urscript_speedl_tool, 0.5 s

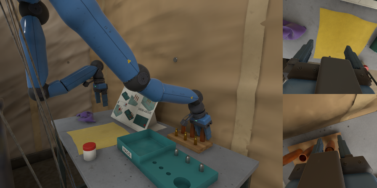R 321 346 751, 36 91 22, 52 0 -85, 44. L -245 228 949, 7 100 5, 61 0 -79, 94. Base. Camera 399, 0 18 98, 100 0 0

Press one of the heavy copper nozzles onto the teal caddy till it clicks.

speedl(in_tool([0.001, 0.000, 0.002, 0.00, 0.00, 0.00]), a=5) # right
rq_move(247) # right
speedl(in_tool([0.000, 0.000, 0.000, 0.00, 0.00, 0.00]), a=5) # left
rq_move(0) # left
set_base([0.000, 0.000, 0.000])
